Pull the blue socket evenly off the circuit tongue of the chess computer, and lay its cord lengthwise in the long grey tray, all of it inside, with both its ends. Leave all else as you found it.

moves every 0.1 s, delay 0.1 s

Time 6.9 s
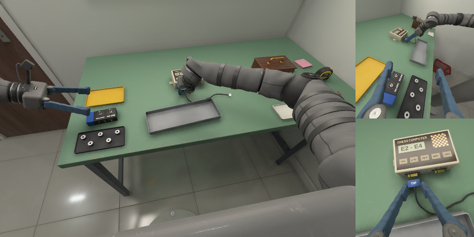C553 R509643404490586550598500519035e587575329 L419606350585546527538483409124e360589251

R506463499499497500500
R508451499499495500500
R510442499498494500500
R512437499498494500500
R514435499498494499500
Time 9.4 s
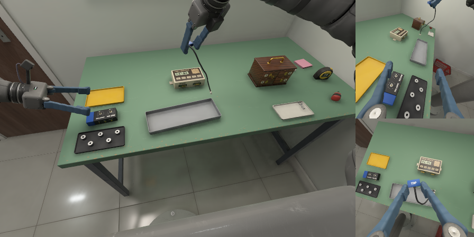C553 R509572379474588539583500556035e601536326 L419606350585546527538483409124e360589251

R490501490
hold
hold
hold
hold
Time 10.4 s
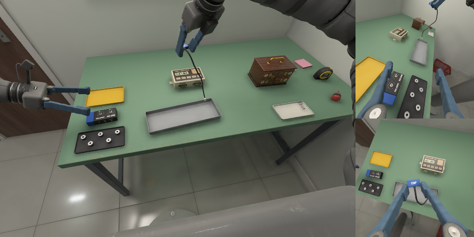C553 R506572377474589538583500556035e600536326 L419606350585546527538483409124e360589251

hold
hold
hold
hold
hold
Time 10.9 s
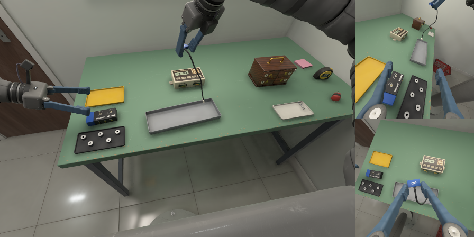C553 R506572377474589538583500556035e600536326 L419606350585546527538483409124e360589251

hold
hold
hold
hold
hold
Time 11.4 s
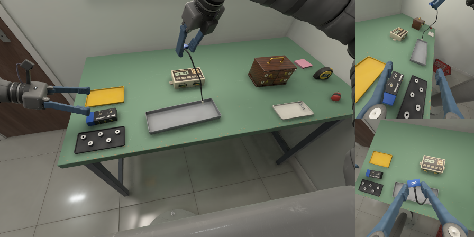C553 R506572377474589538583500556035e600536326 L419606350585546527538483409124e360589251

hold
hold
hold
hold
hold
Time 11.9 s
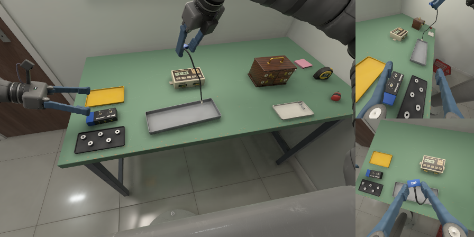C553 R506572377474589538583500556035e600536326 L419606350585546527538483409124e360589251

R500506500
R500514500
R499526500
R497534498500499500500
R487539492500496500500
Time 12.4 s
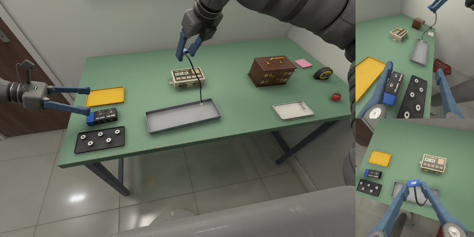C553 R506580377474589538583500556035e600540327 L419606350585546527538483409124e360589251

R476542485500493500500
R467544479500490499500
R464546477499489499500
R466549477498489498500
R468552478497490498500
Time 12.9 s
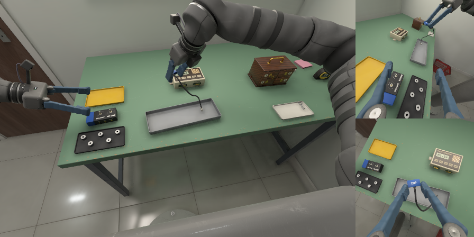C553 R493598369471589534575499566035e594550330 L419606350585546527538483409124e360589251

R471555480496490497500
R474556483495490495500
R478558485494491493500
R481560487493491492500
R484560488492491491500
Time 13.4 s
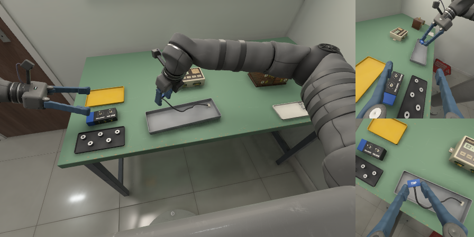C553 R482623362474594523565499576035e582560334 L419606350585546527538483409124e360589251

R486557490493492491500
R489549493495494493500
R493541495497496496500
R497530498498498498500
R499521499
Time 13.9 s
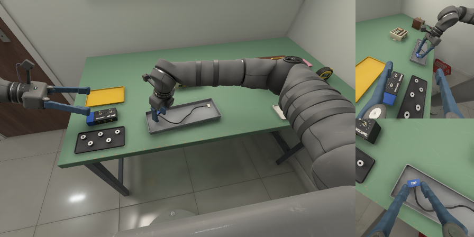C553 R478643359482597513558500581035e572568335 L419606350585546527538483409124e360589251

R500512500
hold
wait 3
R500500500500500500511
hold
hold
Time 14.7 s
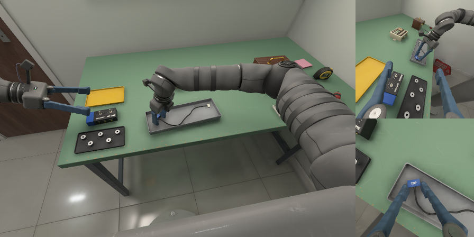C553 R478646359482598513558500581035e571570334 L419606350585546527538483409124e360589251

hold
hold
hold
R500496500
R500489500
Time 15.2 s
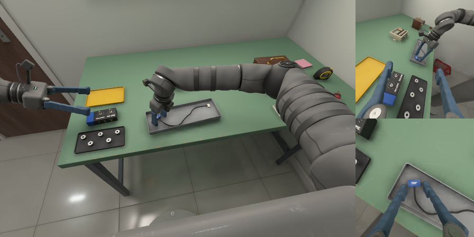C553 R478646359482598513558500581046e571570334 L419606350585546527538483409124e360589251

R501478500501500501503
R503467498501500502500
R507457495504500505518
R513449490507500510500
R518447487509500513513
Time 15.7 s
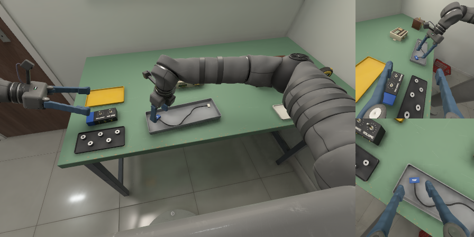C553 R480632357477596517558500581064e578563334 L419606350585545527538483409124e360589251

R521448486510500515500
R518456487509500513506
R514466490507500510500
R508478494504500507500
hold
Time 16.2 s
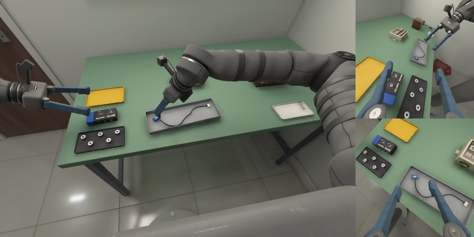C553 R487614352460587529558500581081e596560329 L419606350585545527538483409124e360589251

R501496499
hold
hold
hold
hold
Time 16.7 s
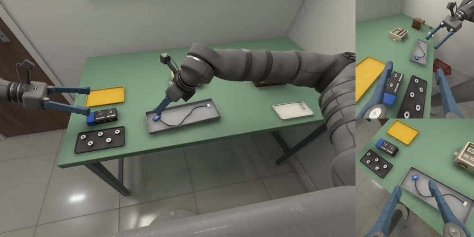C553 R487613352459587529558500581081e597560328 L419606350585546527538483409124e360589251

hold
hold
hold
hold
hold
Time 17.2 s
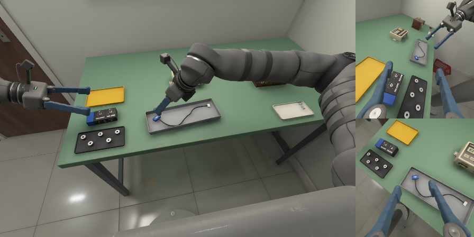C553 R487613352459587529558500581081e597560328 L419606350585546527538483409124e360589251

done
